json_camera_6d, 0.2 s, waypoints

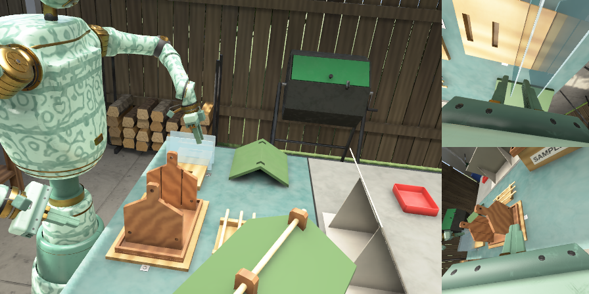R -347 177 862, 76 40 52, -9 85 -53, 0. L -86 -33 1490, 24 89 37, 14 -41 90, 30. Base. Camera 1608, 6 -90 -43
{"right": {"position": [-0.347, 0.177, 0.862], "rotation": [0.650, -0.353, -0.673, -0.087, 0.845, -0.527], "gripper": 0.000}, "left": {"position": [-0.086, -0.033, 1.490], "rotation": [-0.960, 0.167, 0.226, 0.140, -0.415, 0.899], "gripper": 0.030}, "base": [0.000, 0.000, 0.000]}

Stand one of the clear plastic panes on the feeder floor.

{"right": {"position": [-0.347, 0.177, 0.861], "rotation": [0.649, -0.354, -0.674, -0.087, 0.845, -0.527], "gripper": 0.000}, "left": {"position": [-0.083, -0.019, 1.494], "rotation": [-0.959, 0.170, 0.228, 0.140, -0.414, 0.899], "gripper": 0.030}, "base": [0.000, 0.000, 0.000]}
